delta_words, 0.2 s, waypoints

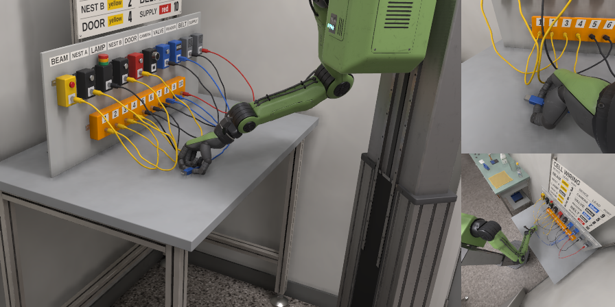R -77 679 1400, -25 86 -45, -84 4 54, 5, tips 17 31 106, 18 60 107, 7 43 74, -10 40 66. Base. Camera 676, 2 40 92, 100 -6 0

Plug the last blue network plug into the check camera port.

R right 2 down 4 tipaway 0 close 5t502513493i502489494m500500497r500500497 B500500500
